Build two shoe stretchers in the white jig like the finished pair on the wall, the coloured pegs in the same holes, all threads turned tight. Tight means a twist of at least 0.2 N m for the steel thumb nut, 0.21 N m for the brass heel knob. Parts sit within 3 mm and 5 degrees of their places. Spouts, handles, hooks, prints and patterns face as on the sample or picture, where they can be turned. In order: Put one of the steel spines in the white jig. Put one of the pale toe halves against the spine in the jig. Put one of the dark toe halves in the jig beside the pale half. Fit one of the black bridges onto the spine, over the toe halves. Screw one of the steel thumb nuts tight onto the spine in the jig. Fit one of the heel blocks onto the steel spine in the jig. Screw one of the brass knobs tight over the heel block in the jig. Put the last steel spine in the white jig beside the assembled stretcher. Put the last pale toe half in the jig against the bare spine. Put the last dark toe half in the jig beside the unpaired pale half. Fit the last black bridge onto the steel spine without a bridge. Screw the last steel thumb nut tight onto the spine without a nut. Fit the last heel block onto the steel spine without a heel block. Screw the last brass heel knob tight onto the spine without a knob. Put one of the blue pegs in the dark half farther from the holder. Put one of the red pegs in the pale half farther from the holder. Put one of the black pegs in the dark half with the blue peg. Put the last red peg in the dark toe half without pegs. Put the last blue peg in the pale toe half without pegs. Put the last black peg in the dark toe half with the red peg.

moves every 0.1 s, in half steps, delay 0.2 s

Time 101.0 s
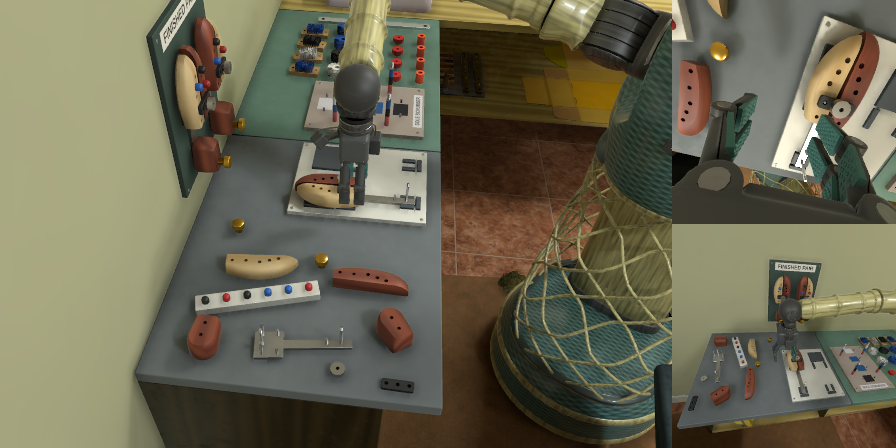C545 R517703479500600500496500600071e539628595

R524500411498418502500e479474420
R524498409498418500500e481476419
R524500409500416500500e484480417
R524504409498416500500e486486416
R524508409498418500500e488492418
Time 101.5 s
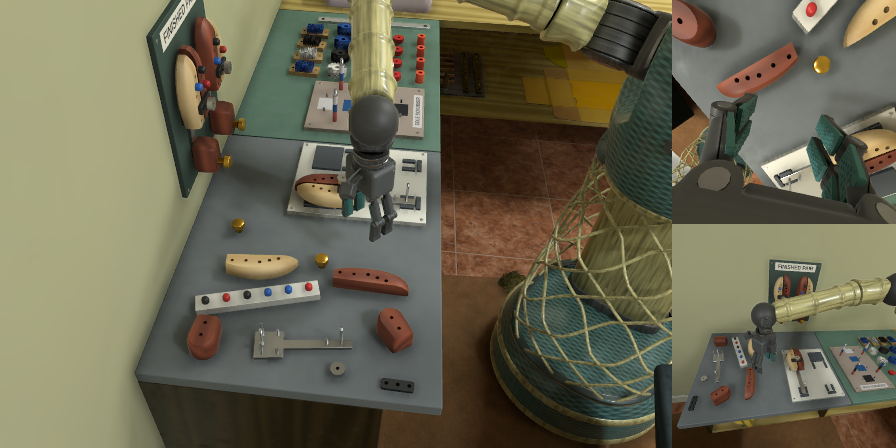C545 R523703454500600501427500568071e533620570

R526512411498418502500e489498418
R525516413498420502500e492504417
R522518421498426500500e495508424
R520520429498434500500e497510434
R516520438498444500500e499510445
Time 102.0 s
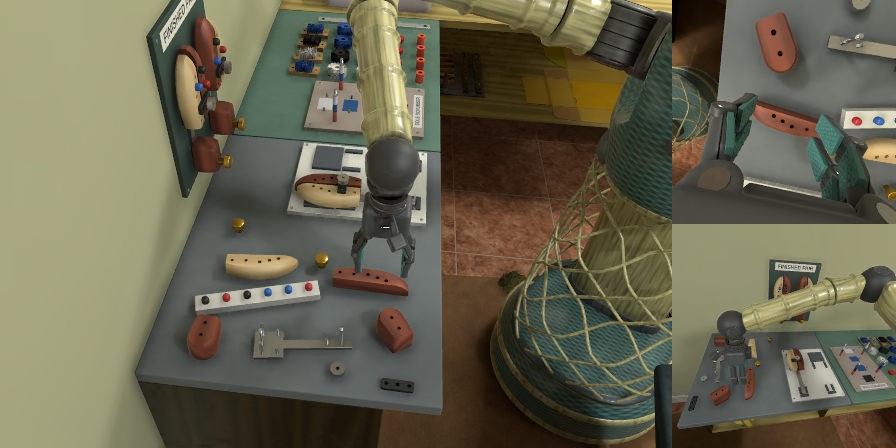C545 R529707430500600501400500499071e530619545

R514518448498452502500e499510453
R512518460498462502500e499512465
R510516469500470500500e499512473
R508512481500480500500
R505504487498490502500
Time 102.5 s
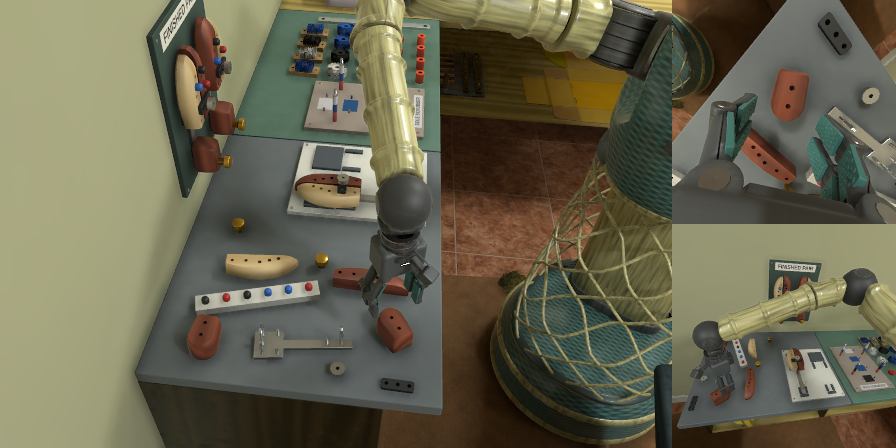C545 R532712417500600500408500460071e530621533

R503502494498496502500
R504500501500498500500
hold
hold
R502506498
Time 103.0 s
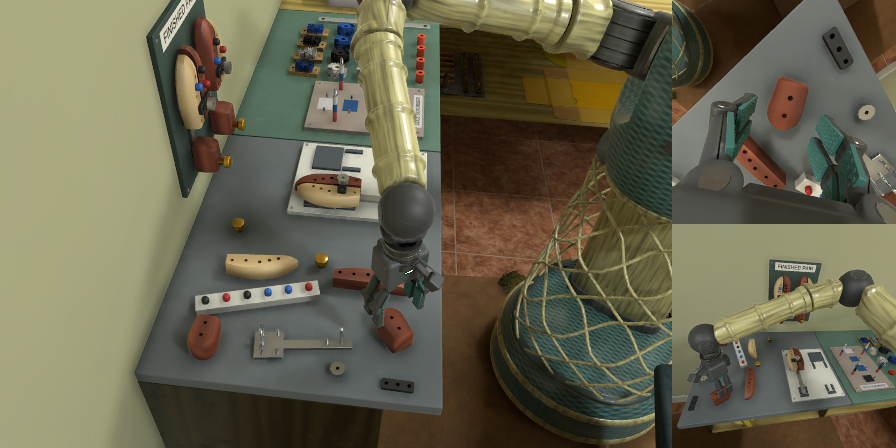C545 R533713415500600500412500453071e530622530

R502512498
R502522498
R502532498
R502540500
R502540500e496520501
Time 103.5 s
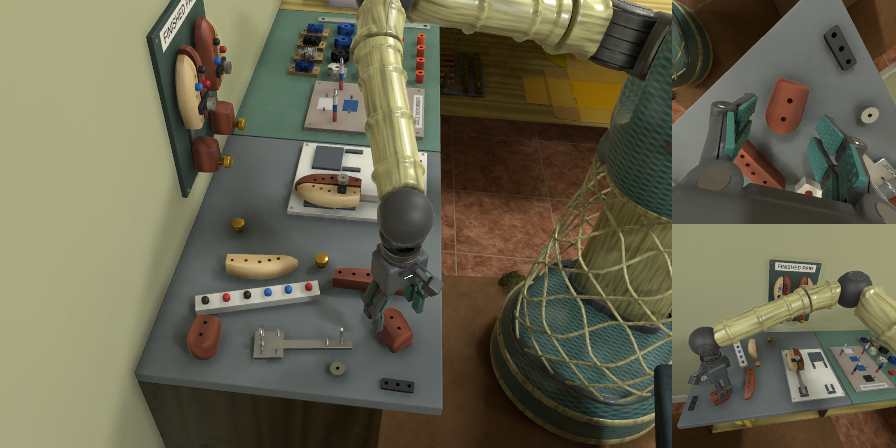C545 R533717414500600500412500453071e530623529

R502538498e496520499
R502534500e496520499
R502524500
R502514500
hold
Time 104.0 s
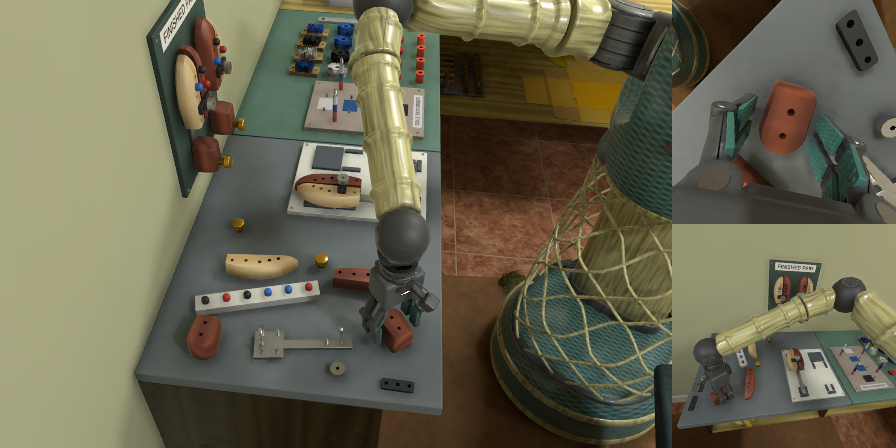C545 R533727414500600500412500453071e529628527

R504502499
R502500498500500500460
R502502500500500500460
R502500500500500500460
R502500500500500500460
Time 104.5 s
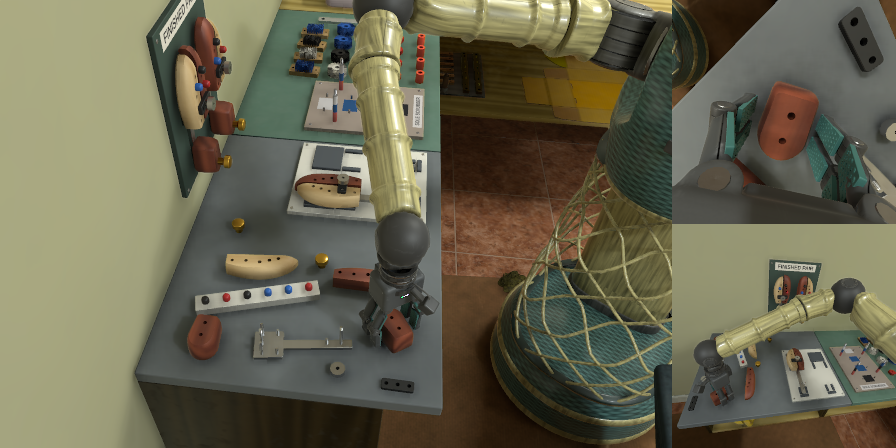C545 R533728414500600500412500453060e529628527

R502500500500500502490
R502500500500500502490
R504498501500500500490
hold
R502500500
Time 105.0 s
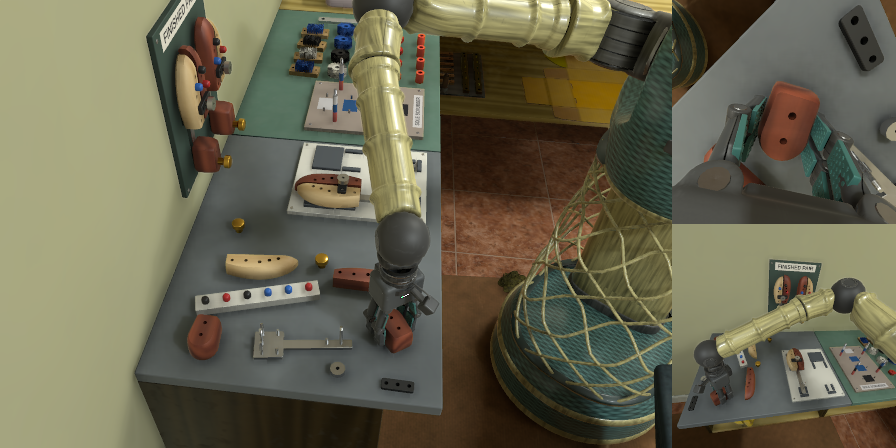C545 R533728414500600500412500453052e529628527

hold
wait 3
R502494498
R502488498
R504478503500502500500
R504468509500506500500
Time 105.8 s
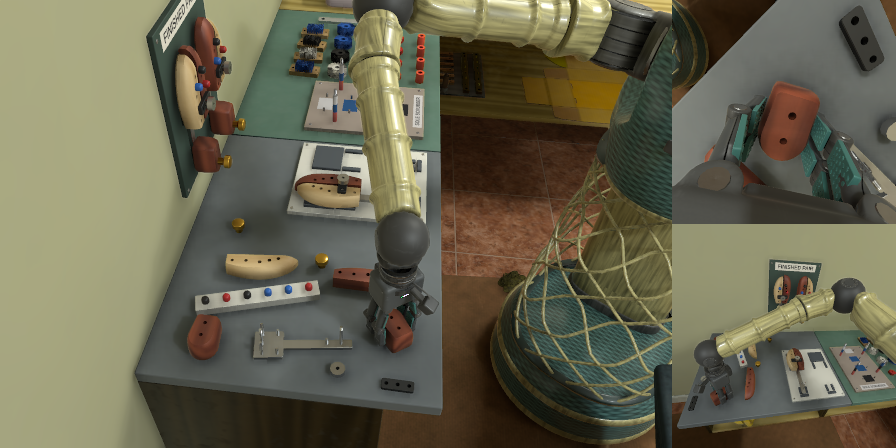C545 R533727414500600500412500453052e529627527

R505456517500512500500e500482531
R507448528500520500500e500480541
R508448540500528500500e500480551
R511446549500536500500
R512448563502546500500
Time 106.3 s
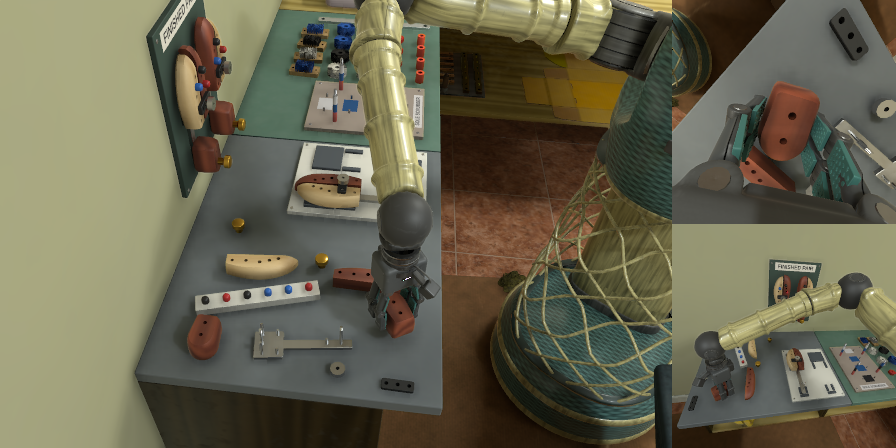C545 R533716419500600500407500464052e530622535

R514448574502554500500
R518456585502562500500e507486597
R520464596500570498500e509500608
R518478605500576498500e512510614
R519488612502580498500e517514620
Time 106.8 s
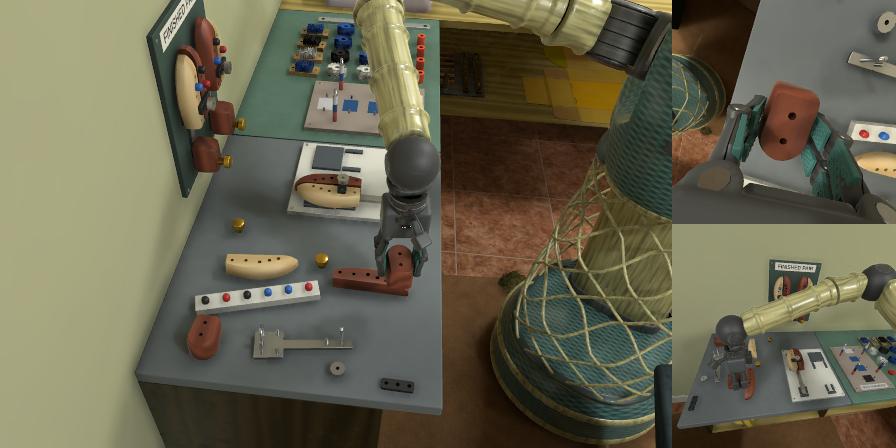C545 R536704436499600499400499506052e531617552

R521496612502580498500e522524618
R521502610502580498500e525540623
R522506606502580500500e528554618
R522508604502578500500
R520508598502570498500
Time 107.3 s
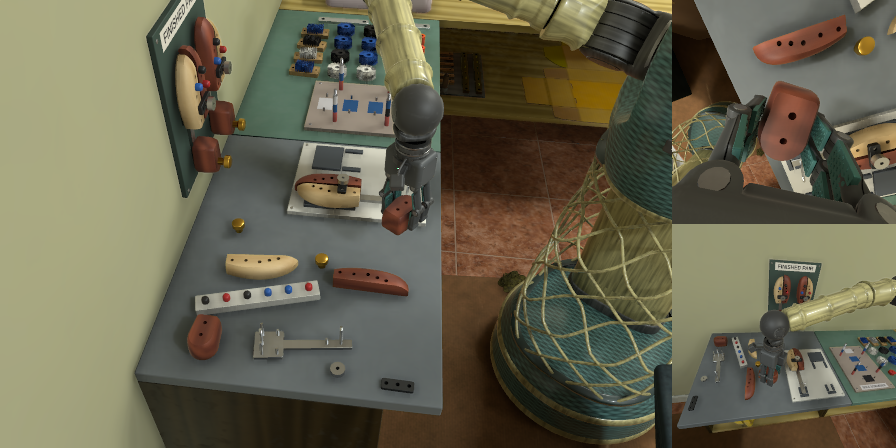C545 R540701465500600499430501572052e536622584

R518510587502564498500
R514510574502556498500
R512510562502546500500
R511510549502536500500
R509508538502528500500
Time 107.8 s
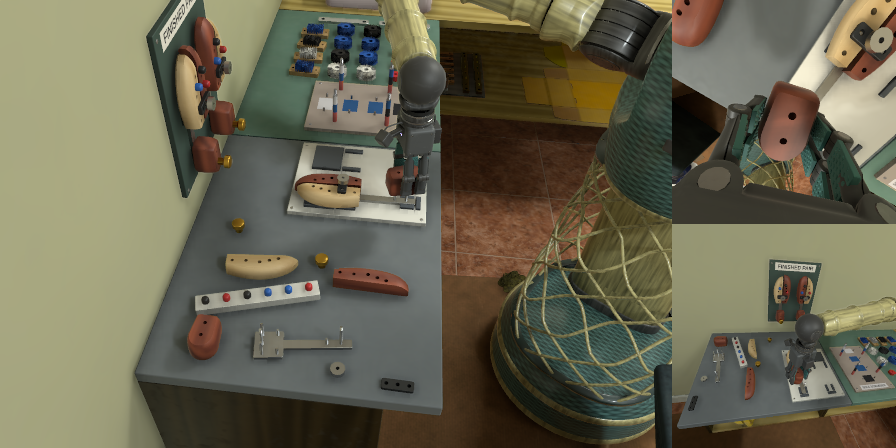C545 R545703490500600499487501599052e545637610

R507506526502520500500
R503506515502512500500
hold
R502500500
R504500499500500500500
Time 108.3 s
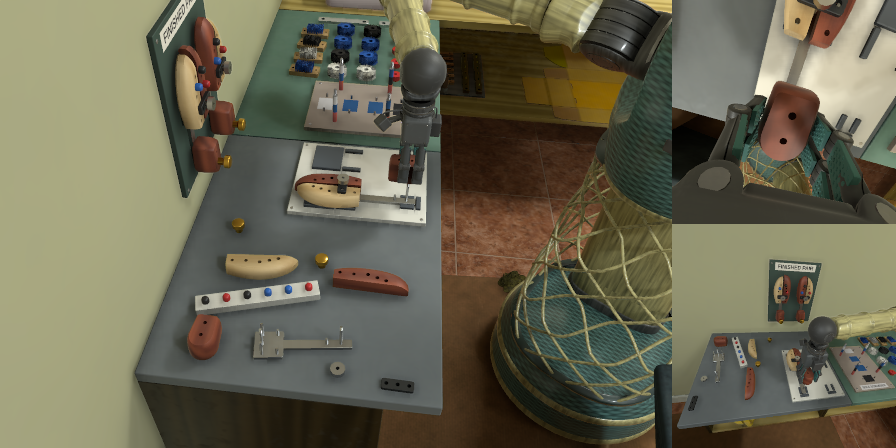C545 R546705500500600500511500599052e550646619

hold
R502500500
hold
hold
R502502500
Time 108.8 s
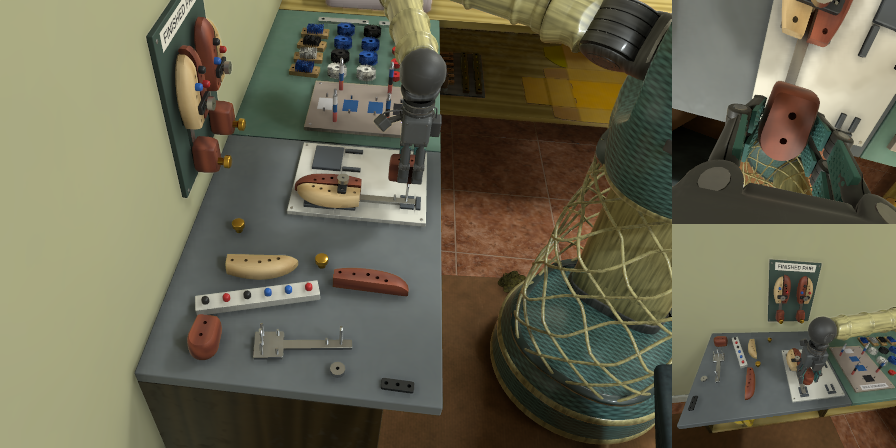C545 R546705500500600500511500599052e550646619

R500506500
R500510498498500500500
R502512498
R502512500
R502512500
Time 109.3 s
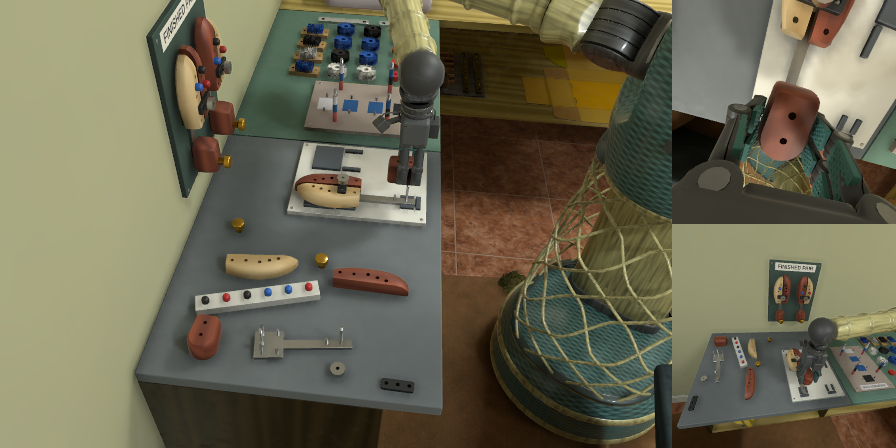C545 R546706500500600499511501599052e551647620

R502514498
R502514498
R502512500
R504508501
R504506501
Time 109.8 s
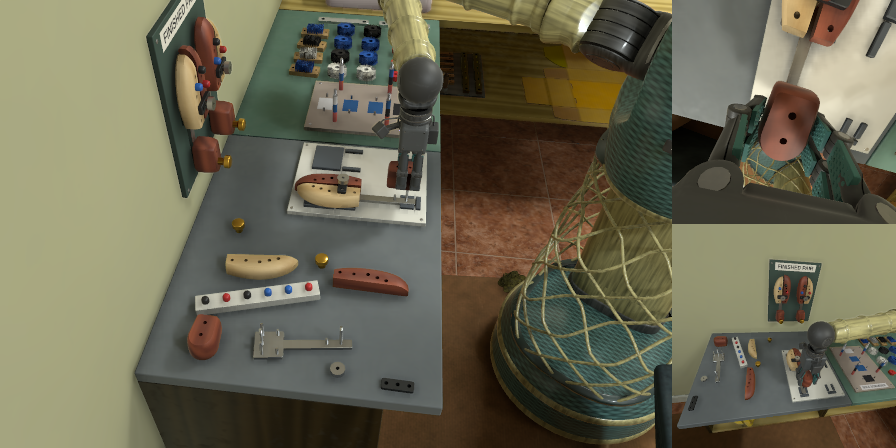C545 R546710500500600499511501599052e551647620

R502504498
hold
hold
hold
R502504500
R502508500
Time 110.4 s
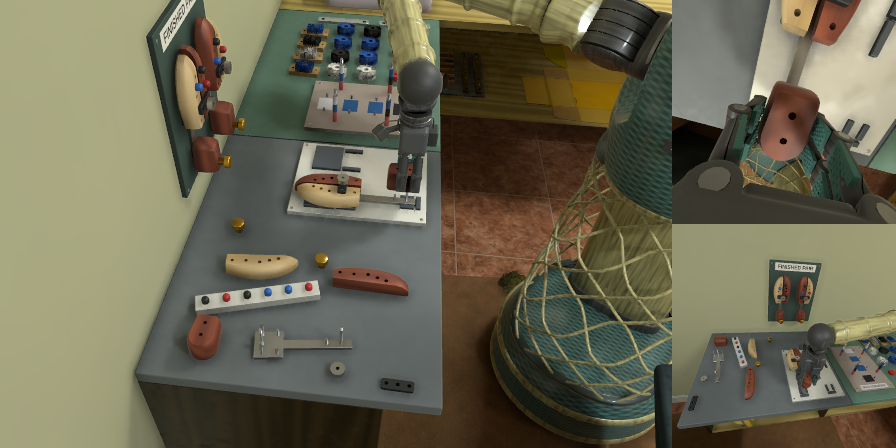C545 R546711500500600499511501599052e551647620

R502516500
R502524498
R502532498
R502536500
R502532500
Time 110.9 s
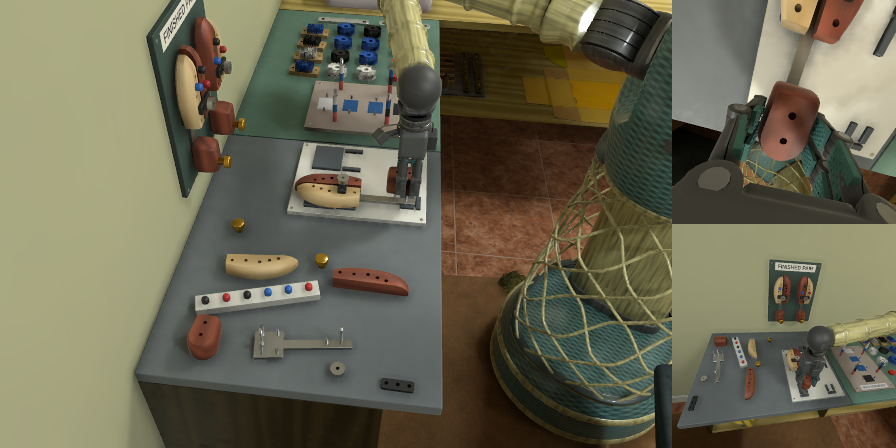C545 R546715500500600499511501599052e550648619

R502526500
R504518499
R502512498
hold
R502502500500500502512
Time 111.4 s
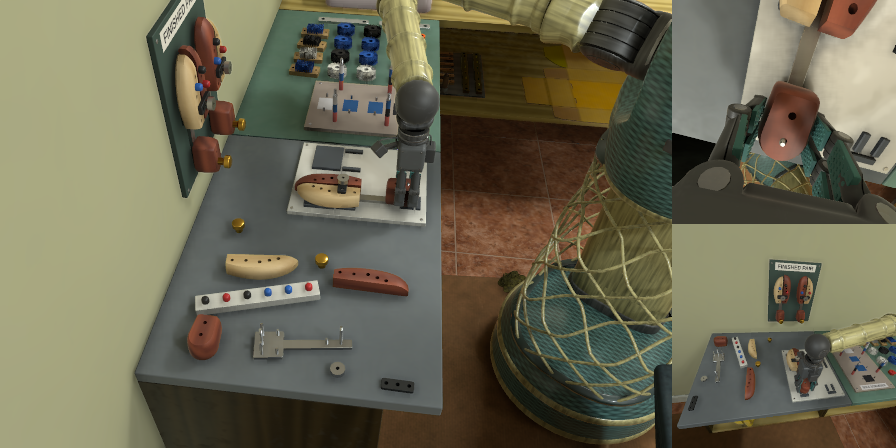C545 R546722500500600499511501599052e550648619

hold
hold
hold
R502500498
hold
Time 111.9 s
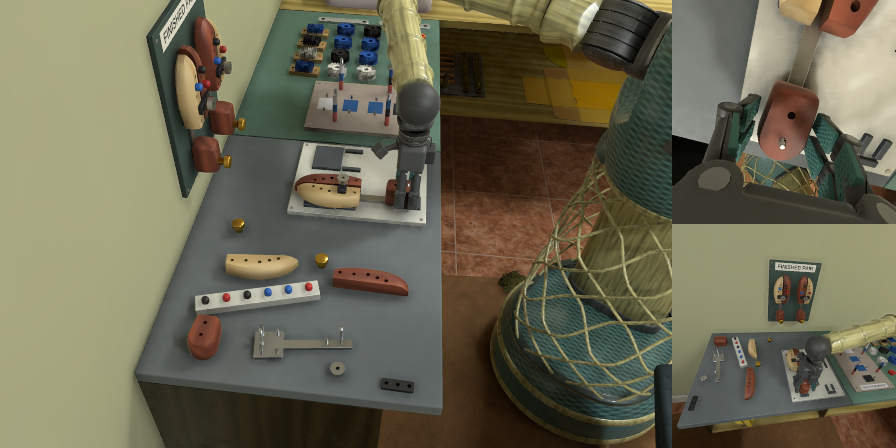C545 R546723500500600499511501599064e550648619

hold
R502496500
R502488500
R502478498
R502470498
R502464498
R502462500
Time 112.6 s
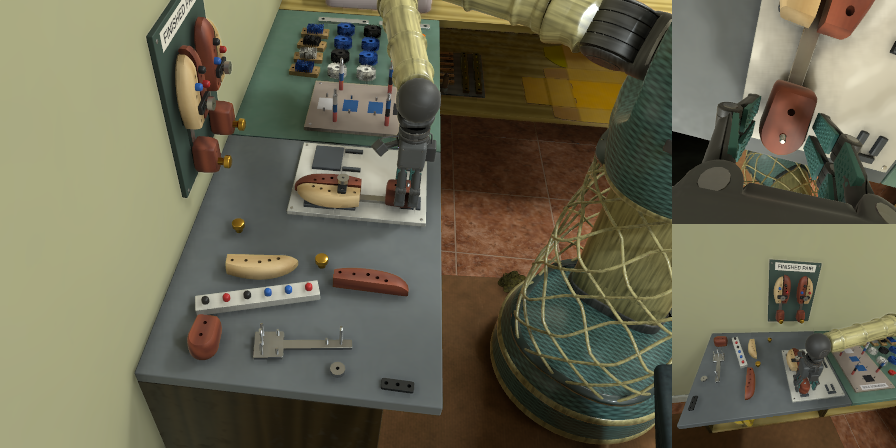C545 R546719500500600499511501599064e550648619

R500460498500496500500
R497462495500494498500
R490464488502488500500
R483466480502478500482
R476474475500468500500
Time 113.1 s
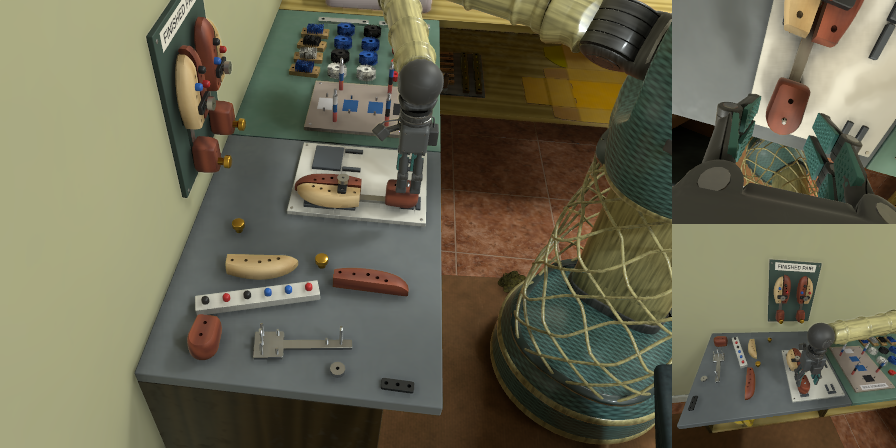C545 R546710500500600499509501600064e550647620

R472484468500460500500
R463494462500450502500
R454498454500442500500e478472457
R447500447500432500500
R441502439500426502500
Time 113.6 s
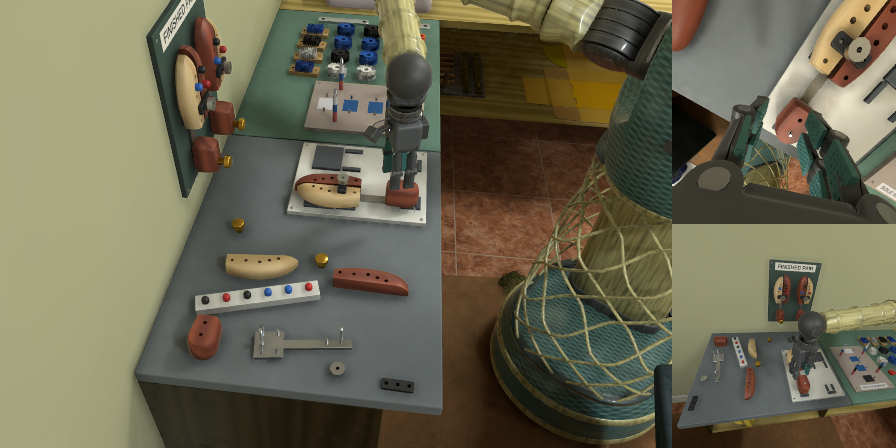C545 R537703491500600500470501595046e544636608

R437506437500420502500
R435512436498416502500
R435520436498416502500e477480432
R437526439500420502500e477490432
R442530444500426502500
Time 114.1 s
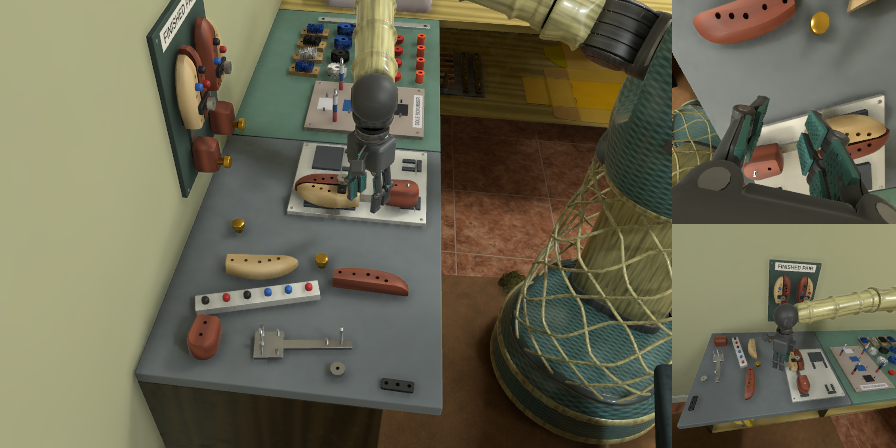C545 R519705474501600500414501551046e537626589

R449528449498432502500
R456526457498442502500
R464526464498452502500
R471526472500462502500e491512472
R478524477500470502500
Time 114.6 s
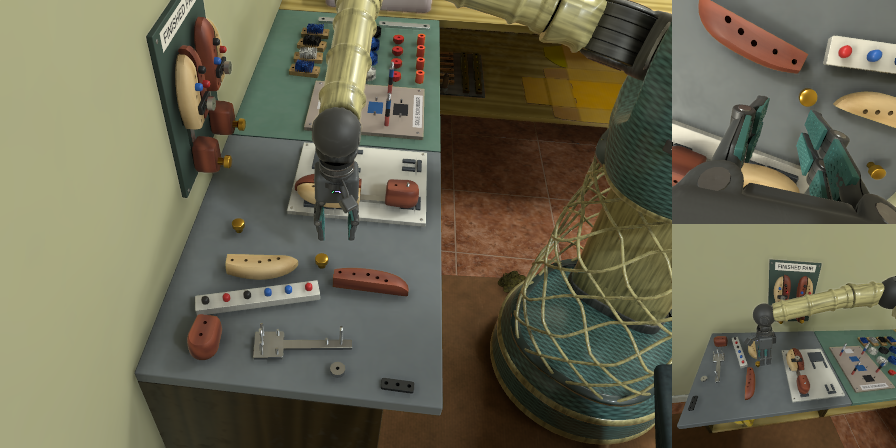C545 R506712461501600500400501494046e533624574

R487514485498480502500
R491504492498488502500
hold
R502500498
hold
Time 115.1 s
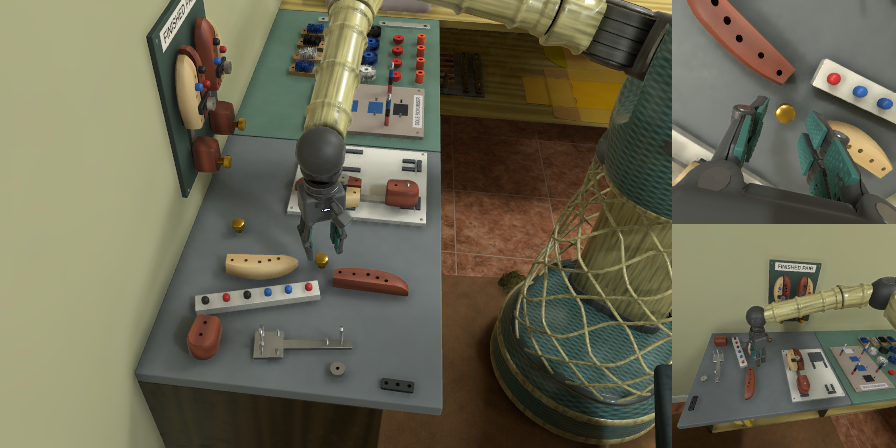C545 R500717455500600500405500469046e531626567

hold
R502506500
R502512500
R500520498
R500526498
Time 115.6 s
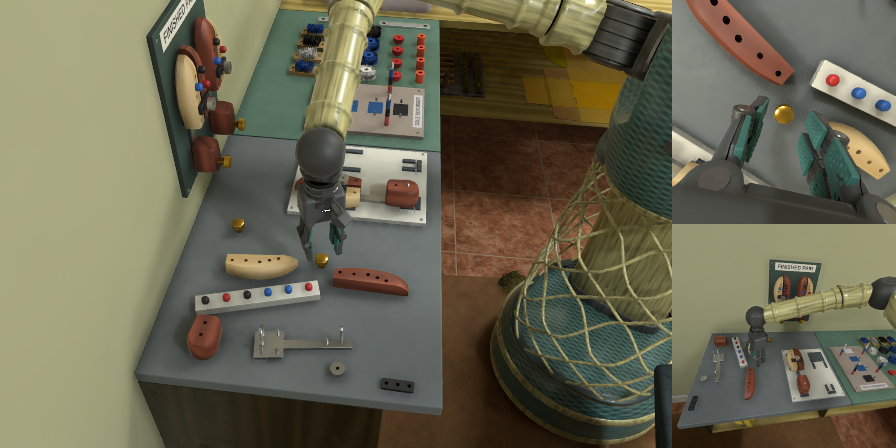C545 R500718455500600500405500469046e531626566

R502530498
R502528500
R502522500
R504516501
R504508501
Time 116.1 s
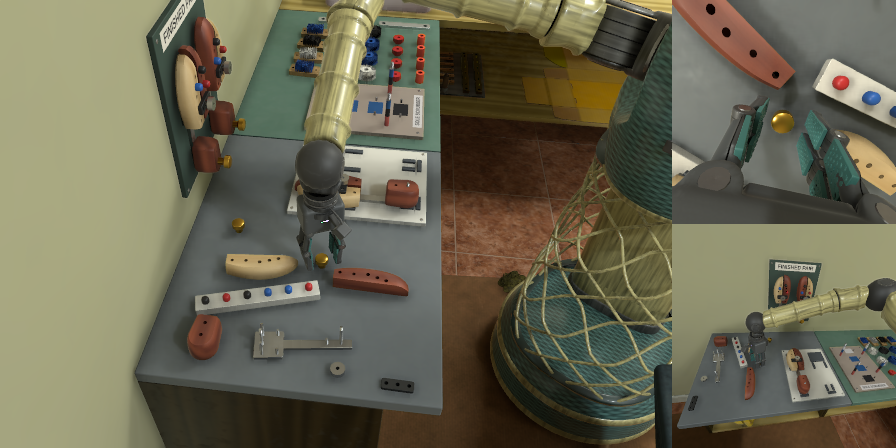C545 R499725455500600500405500469046e530628564

Re499510506
hold
R502500500500498500460
R502500500500498500460
R502500500500500500460
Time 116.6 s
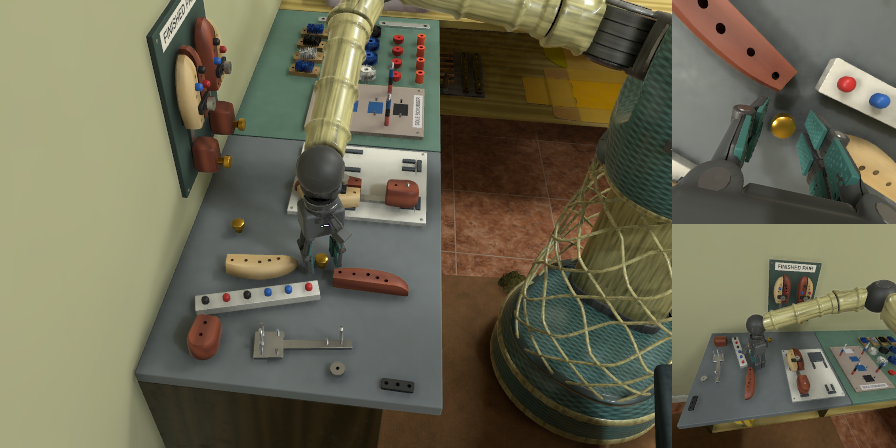C545 R500727455500600500405500469046e530629564

R502498500500500500475
hold
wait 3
R502494498
R502486498
R502474500
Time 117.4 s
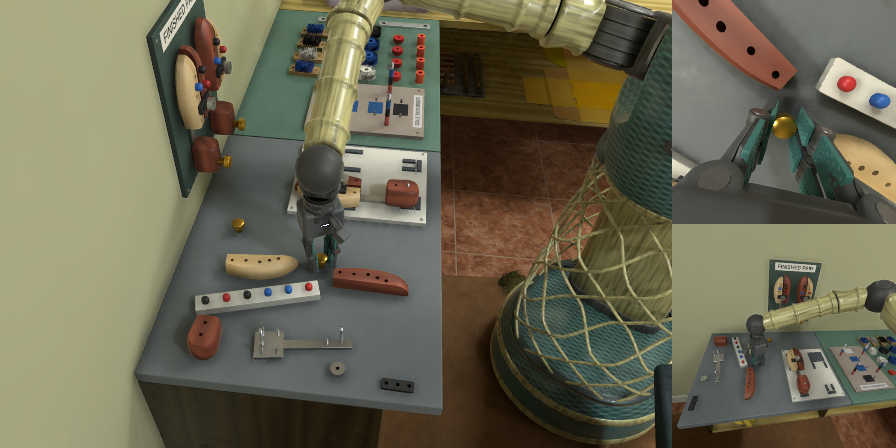C545 R499727455501600500405501468025e530629564

R504464501
R506454503500496502500
R509448506500492500500e506492522
R516446511500484500500e507494528
R521446518502474500500e508492532
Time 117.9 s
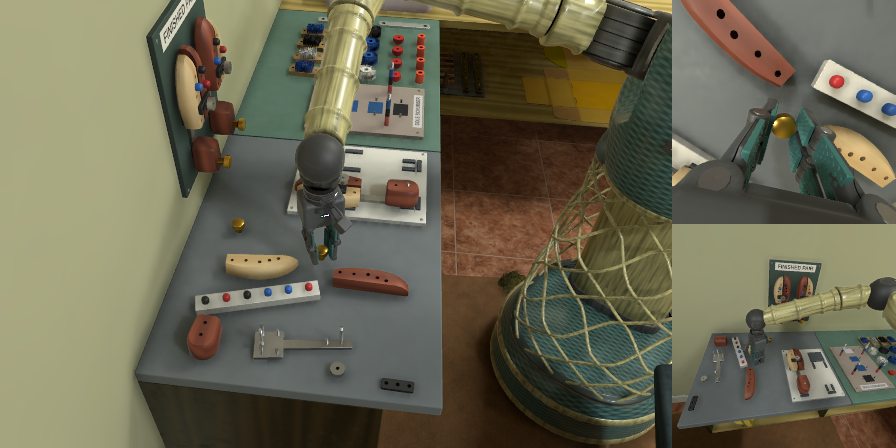C545 R500719455500600500406500467025e531626566

R526446523500462500500e510494541
R533450529500454498500e511500547
R540458536500444500500
R547470540500436500500
R552484547502428500500
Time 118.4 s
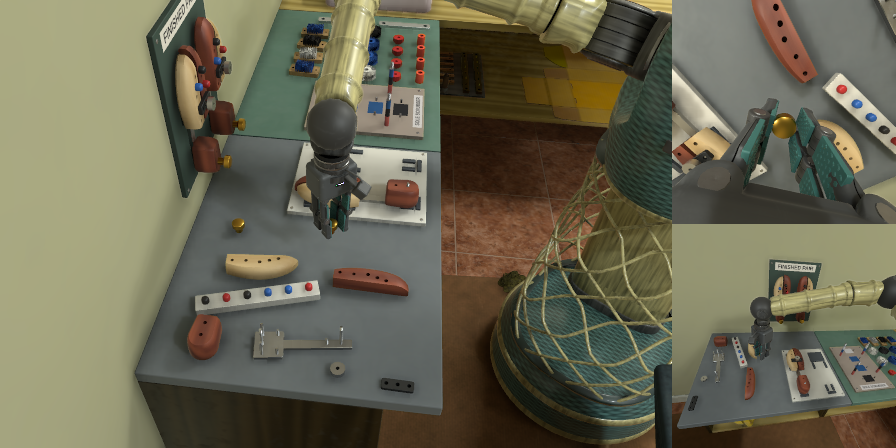C545 R506703461500600500422500438025e534624578

R555492552502420498500e517528569
R559498554500416498500
R559500554500416498500
R559500554500416500500
R561500553500416500500
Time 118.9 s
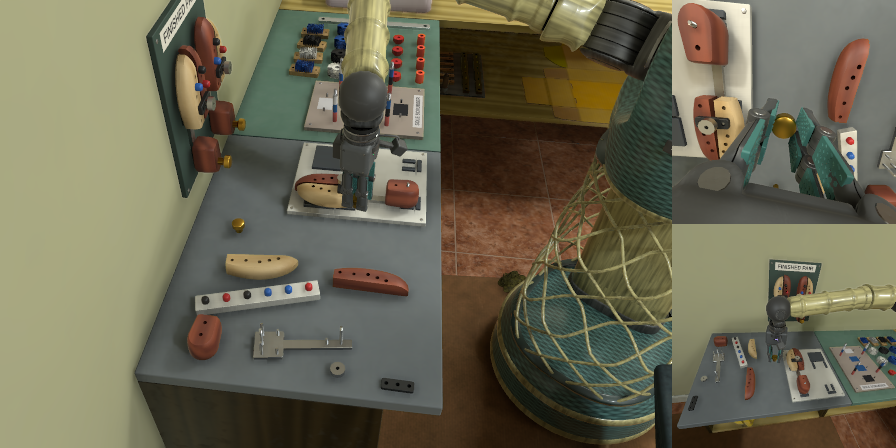C545 R519700473500600500476500403025e537629591

R561500553500416498500
R557500550502418498500
R552502547502424500500
R548502544500430500500
R541500539500440498500
